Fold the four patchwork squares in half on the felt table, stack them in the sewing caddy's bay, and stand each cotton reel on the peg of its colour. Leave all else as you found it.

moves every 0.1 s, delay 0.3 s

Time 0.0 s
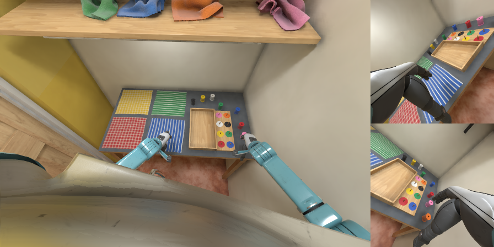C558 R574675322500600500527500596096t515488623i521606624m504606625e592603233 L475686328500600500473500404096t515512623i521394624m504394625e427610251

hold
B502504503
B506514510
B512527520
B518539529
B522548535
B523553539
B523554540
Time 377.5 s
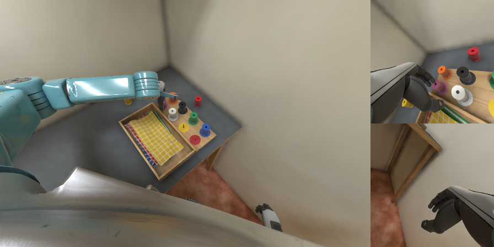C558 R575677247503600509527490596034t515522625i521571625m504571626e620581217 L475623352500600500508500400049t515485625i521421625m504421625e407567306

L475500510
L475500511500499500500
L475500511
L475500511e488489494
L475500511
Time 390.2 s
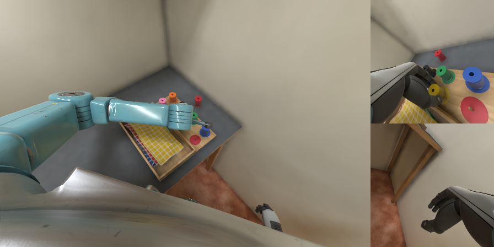C558 R575677247503600509527490596034t515522625i521571625m504571626e620581217 L500633332500600500508500400027t515475624i521433625m504433625e428579308

Lt500501500i500499500m500499500
Lt500501500i500499500m500499500
Lt500502500i500498500m500498500
Lt500502500i500498500m500497500
Lt500505500i500495500m500495500
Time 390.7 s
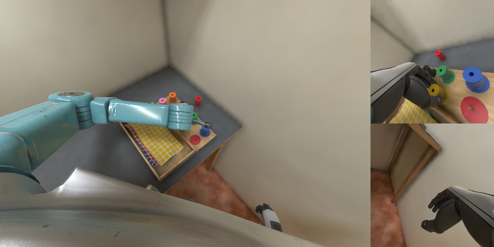C558 R575677247503600509527490596034t515522625i521571625m504571626e620581217 L500633332500600500508500400029t515476625i521432626m504432625e428579308

Lt500508500i500492500m500492500
hold
Lt501504500
hold
hold
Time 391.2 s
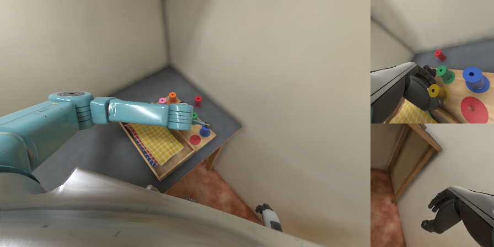C558 R575677247503600509527490596034t515522625i521571625m504571626e620581217 L500633332500600500508500400042t515482625i521425626m504425625e428579308

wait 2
L500498500
L500495500t500501500i500498500m500498500
L500490500
L500487500m500499500
L502483504e502490507
L504481509
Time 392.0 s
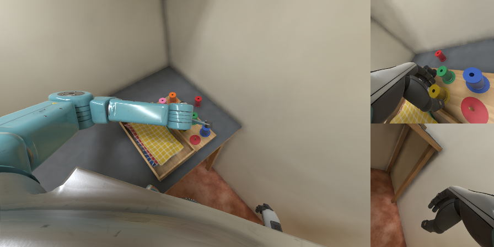C558 R575677247503600509527490596034t515522625i521571625m504571626e620581217 L500632332500600500508500400048t515484625i521422626m504422625e428579308

L507485514
L508492517
L509497519500499500500
L510499520
L511500522501498500500
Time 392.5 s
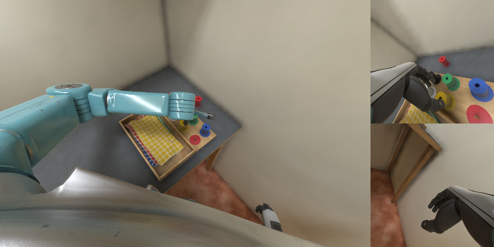C558 R575677247503600509527490596034t515522625i521571625m504571626e620581217 L501624335500600500508500400050t515485625i521421626m504421625e430575311

L511500523501498500500
L511500523500497500500
L511500523500497500500
L511500523e517493504
L511500523501498500500e517492504
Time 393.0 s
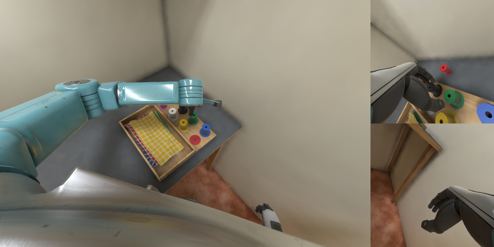C558 R575677247503600509527490596034t515522625i521571625m504571626e620581217 L506623346500600500511500401050t515485625i521421626m504421625e436574313

L511500523501498500500
L511501522500498500500
L509502521
L508504519
L507507515
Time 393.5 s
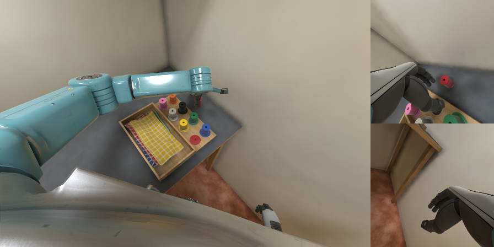C558 R576677247503600509527490596034t515522625i521571625m504571626e620582217 L512624359499600500515500401050t515485625i521421626m504421625e445571314

L506509511
L504508508
L503506505
hold
hold
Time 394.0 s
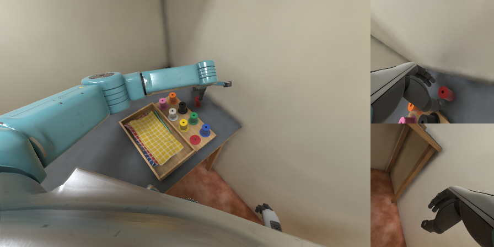C558 R575677247503600509527490596034t515522625i521571625m504571626e620582217 L516626367499600500516500401050t515485625i521421626m504421625e453570314

hold
hold
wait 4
L500503500
L500507501
L500511500
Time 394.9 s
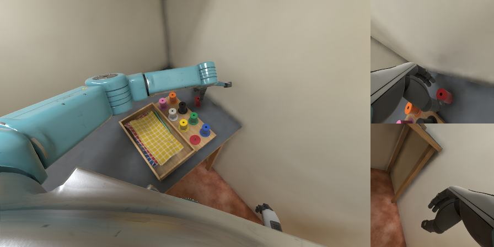C558 R575677247503600509527490596034t515522625i521571625m504571626e620582217 L517628369500600500516500401050t515485625i521421626m504421625e454570314

L500512500
L500513500
L500514500
L500512500
L500509500
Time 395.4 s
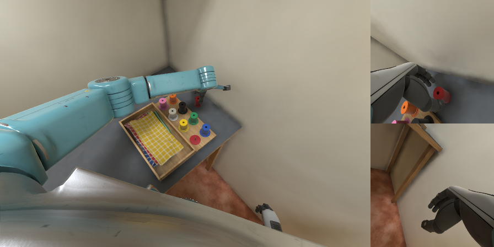C558 R575677247503600509527490596034t515522625i521571625m504571626e620582217 L517632369500600500516500401050t515485625i521421626m504421625e455572313

hold
hold
hold
Lt500494500i500505500m500505500
hold
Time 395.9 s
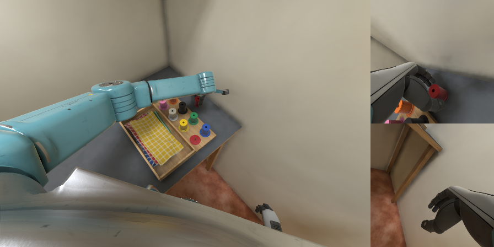C558 R575677247503600509527490596034t515522625i521571625m504571626e620582217 L517637369500600500516500401050t515485625i521421626m504421625e457574311

Li500505500m500505500
Lt500495500i500506500m500505500
Lt500495500i500506500m500505500
Lt500495500i500506500m500505500
Lt500495500i500506500m500505500
Lt500495500i500506500m500505500
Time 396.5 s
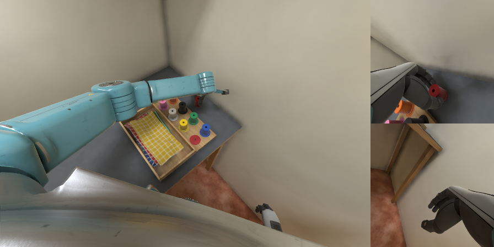C558 R575677247503600509527490596034t515522625i521571625m504571626e620582217 L517637369500600500516500401036t515478625i521428626m504428625e456574311

Lt500500499i500501500m500505500
Lt500495499i500503499m500500499
Lt500490497i500505498m500501499
Lt501487497i500506498
Lm500502499
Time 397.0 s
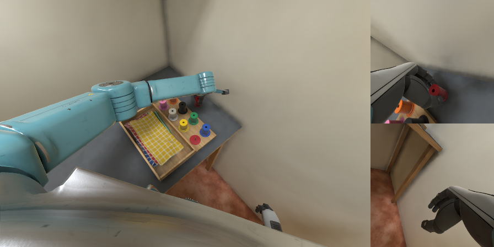C558 R575677247503600509527490596034t515522625i521571625m504571626e620582217 L517637369500600500516500401029t515477625i521432626m504433626e456574312

Lt501490498i499507498m500503499
hold
Lt501490498
hold
Lt501489498
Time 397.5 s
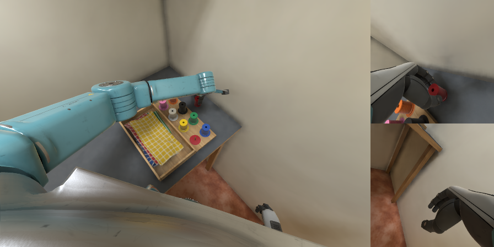C558 R575677247503600509527490596034t515522625i521571625m504571626e620582217 L517637369500600500516500401027t515474624i521432625m504432625e456574311

L500498500i500508499
L500495500
L500490500
L500486500
L500481498e494491507
L499478496e492490507
L499475492e490491506
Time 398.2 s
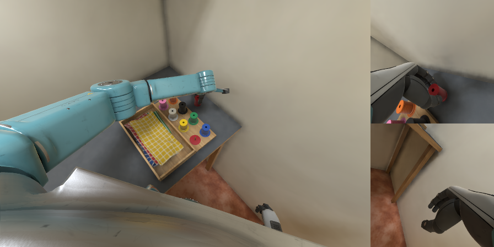C558 R575677247503600509527490596034t515522625i521571625m504571626e620582217 L517635369500600500516500401027t515474625i522433626m504432625e456573312

L499474488e490492505
L498480483
L498488481
L498495479500501500500
L498498477
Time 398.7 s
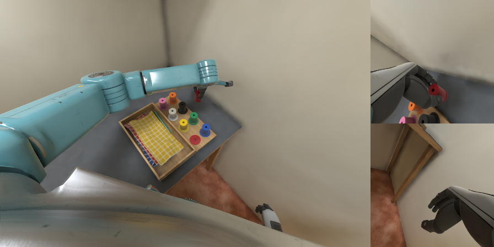C558 R575677247503600509527490596034t515522625i521571625m504571626e620581217 L517623365500600500516500401027t515474625i522433626m504432625e452569315

L497499474500502500500
L497499472499503500500
L497499471499503500500
L497499470499503500500t502489497i499508497m501504499e492503498
L497500469500503501500e493503498
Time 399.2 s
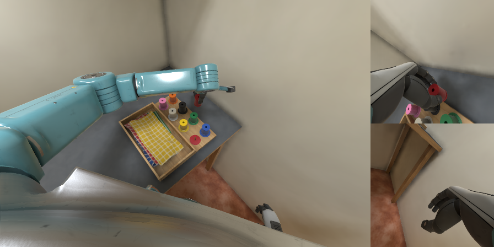C558 R575677247503600509527490596034t515522625i521571625m504571626e620581217 L516620354500600501514501401027t515474625i522433626m504432625e447571314

L497499469500503501500e494504498
L497500470500503500500
L497500470499503500500
L497500471499502500500
L497500472
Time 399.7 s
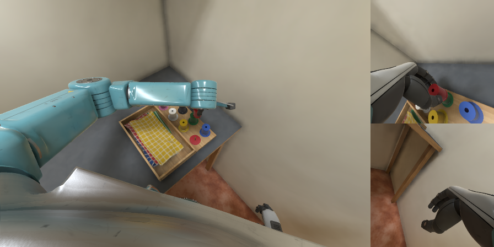C558 R575677247503600509527490596034t515522625i521571625m504571626e620581217 L514619338500600501509501400027t516475624i521433625m504433625e443573313

L497503475500501500500
L498506478
L499509483e502505497
L499510487
L499508492
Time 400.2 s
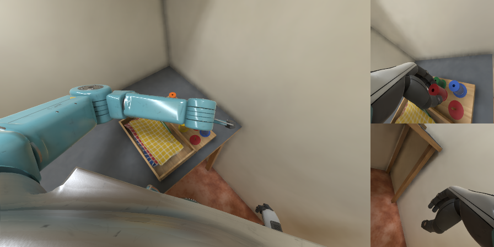C558 R575677247503600509527490596034t515522625i521571625m504571626e620581217 L512619323500600500505500400027t516475624i521433625m504433625e441577311

L499505494
hold
hold
hold
hold
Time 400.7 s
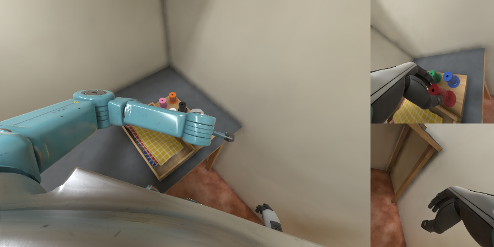C558 R575676247503600509527490596034t515522625i521571625m504571626e620581217 L512623317500600500505500400027t516475624i521433625m504433625e442580309

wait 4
L501502500
L501503500
L501504500
L500504501
L500505500
L499506500
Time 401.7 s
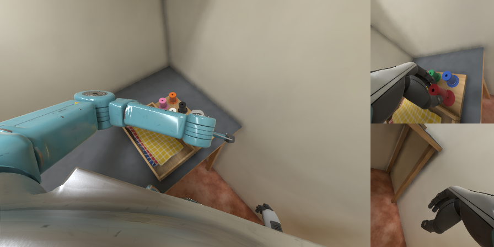C558 R575676246503600509527490596034t515522625i521571625m504571626e620581217 L512624317500600500505500400027t516475624i521433625m504433625e442580309

L500506500
L500506500
L500507500
L500507500
L500508500
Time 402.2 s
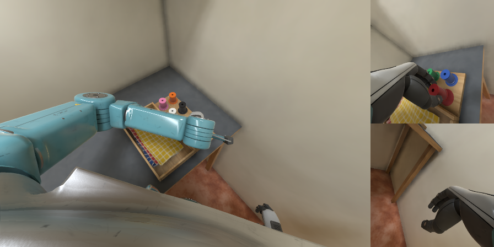C558 R575676246503600509527490596034t515522625i521571625m504571626e620581217 L512627317500600500505500400027t516475624i521433625m504433625e442581308

L500508500
L500507500
L500506500
L500505500
L500504500
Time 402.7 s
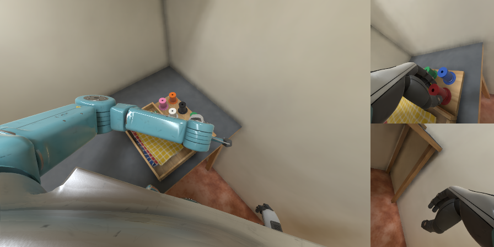C558 R575676247503600509527490596034t515522625i521571625m504571626e620581217 L512631317500600500505500400027t516475624i521433625m504433625e441583307

L500503500
hold
hold
hold
Lt501494499i500504499m500502499
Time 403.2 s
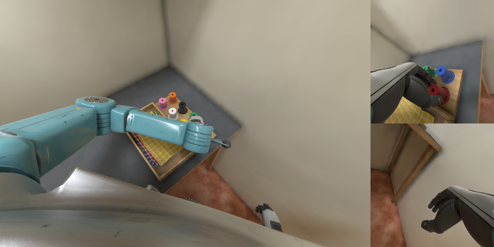C558 R575676246503600509527490596034t515522625i521571625m504571626e620581217 L512633317500600500505500400027t516475624i521433625m504433625e441583306

Lt501500500i500501500m500501500
Lt500501500i500499500m500499500
Lt500501500i500498500m500498500
Lt500502500i500497500m500497500
Lt500503500i500497500m500497500
Lt499508500i500492500m500492500
hold
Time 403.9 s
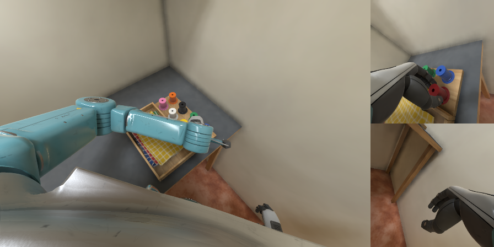C558 R575676246503600509527490596034t515522625i521571625m504571626e620581217 L512633317500600500505500400030t516477625i522431625m504431625e441583306

hold
Lt500502500
Lm500499500
hold
hold
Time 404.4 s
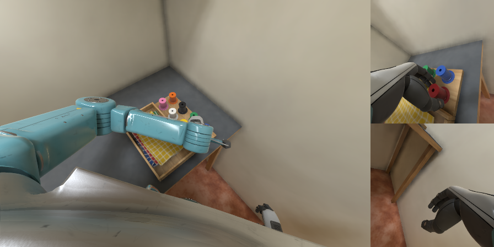C558 R575676246503600509527490596034t515522625i521571625m504571626e620581217 L512633317500600500505500400047t515484625i522422625m504423625e441583306

hold
L500498500
L500495500
L500491500
L500487500i499499500m500499500e502493505
L499482501
L496479502t500502500i500497500m500497500
L489477506t500503500i500497500m500497500
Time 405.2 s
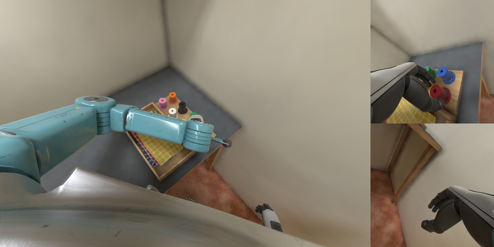C558 R575676247503600509527490596034t515522625i521571625m504571626e620581217 L512631317500600500505500400047t515485625i522422625m504422625e441583307

L482476510m500498500
L477481513t500505500i500496500m500496500
L476488513t500502500i500498500m500498500
L475492515t500505500i500495500m500495500e473488502
L473493516500499501500t500502500i500498500m500498500e471486501
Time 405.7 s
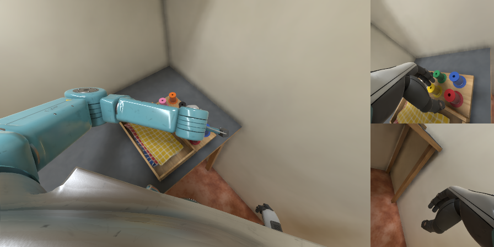C558 R575677247503600509527490596034t515522625i521571625m504571626e620581217 L507619320500600500505500400053t515487625i521419625m504419625e438578310

L471494517t500506500i500495500m500495500e469487499
L469495517500499500500t500502500i500498500m500498500e467488496
L468496518500499500500t500506500i500495500m500495500e466487494
L468495518500499500500t500503500i500497500m500497500
L468496517500499500500t500505500i500495500m500495500
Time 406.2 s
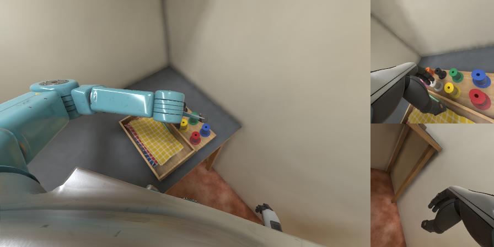C558 R575677247503600509527490596034t515522625i521571625m504571626e620581217 L493615328500600500506500400064t515493625i521414625m504414625e423572310

L467497516500499500500i500497500m500497500
L468497514t500505500i500495500m500495500
L468496513500499500500t500503500i500497500m500497500
L468496512t500504500i500496500m500496500
L468497511500499500500t500503500i500497500m500497500
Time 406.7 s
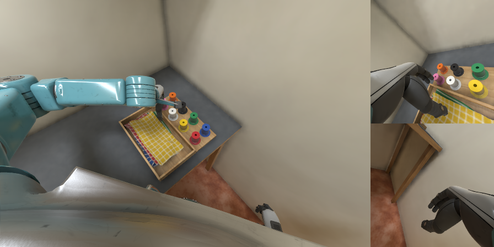C558 R575677247503600509527490596034t515522625i521571625m504571626e620581217 L476613337500600500507500400075t515498625i521408625m504408625e406565306

L468497509t500503500i500497500m500496500
L468497508500499500500t500503500i500497500m500497500
L467497507t500503500m500497500e478481482
L466496507t500503500i500497500m500497500
L466497506500499500500t500502500m500497500
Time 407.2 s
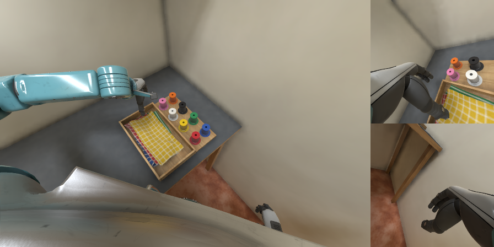C558 R575677247503600509527490596034t515522625i521571625m504571626e620581217 L459612342500600500509500400086t515504625i521402625m504403625e392558297

L466498504t500502500i500497500m500497500
L466498503t500502500
L467497503t500502499i500498500m500498500
L470498502500499500500
L474498501t500501500m500498500
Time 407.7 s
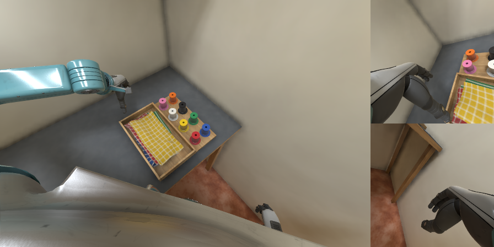C558 R575677247503600509527490596034t515522625i521571625m504571626e620582217 L441610345500600500510500400095t515508624i521398625m504398625e381549287

L479499501
L483499501
L489500500
L494500500
L497500500
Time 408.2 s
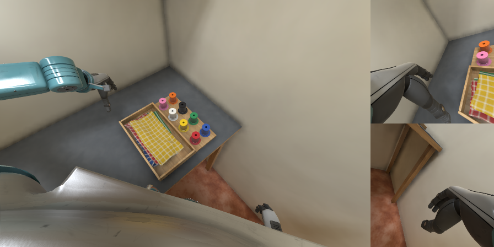C558 R575677247503600509527490596034t515522625i521571625m504571626e620582217 L428609346500600500511500401096t515510624i521398626m504396625e375542278

hold
hold
hold
hold
hold
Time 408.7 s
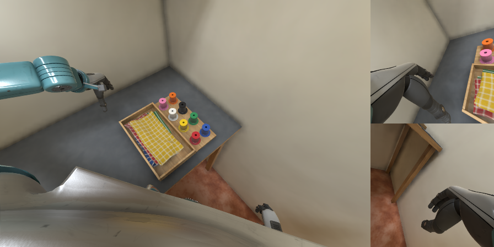C558 R575677247503600509527490596034t515522625i521571625m504571626e620582217 L425609346500600500511500401096t515510624i521398626m504396625e374540275

hold
hold
hold
hold
hold
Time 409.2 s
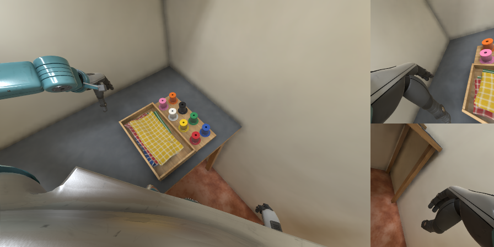C558 R575677247503600509527490596034t515522625i521571625m504571626e620582217 L425609346500600500511500401096t515510624i521398626m504396625e374540276

done
